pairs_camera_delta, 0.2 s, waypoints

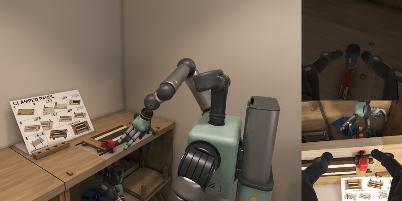R -77 196 1072, -36 81 46, -59 19 -79, 65, tips 0 -42 145, 23 102 129, 0 40 146, -23 100 131. L -250 425 1221, -52 -66 54, -80 14 -59, 31, tips 0 26 145, 23 -95 136, 0 -23 146, -23 -94 136. Base. Camera 1413, 1 -97 -24

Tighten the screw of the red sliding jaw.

R: position x=+0 y=+0 z=+0 grip=+1 thumb thumb_x=+0 thumb_y=+0 thumb_z=+0 index index_x=+0 index_y=+0 index_z=+0 middle middle_x=+0 middle_y=+0 middle_z=+0 ring ring_x=+0 ring_y=+3 ring_z=-3 | L: position x=-1 y=+1 z=-1 rotation rx=-0.7 ry=+20.3 rz=+5.5 grip=+1 thumb thumb_x=+0 thumb_y=+0 thumb_z=+0 index index_x=+0 index_y=-7 index_z=-6 middle middle_x=+0 middle_y=-1 middle_z=+1 ring ring_x=+0 ring_y=-7 ring_z=-6 | base forward=+0 left=+0 turn_left=+0.0
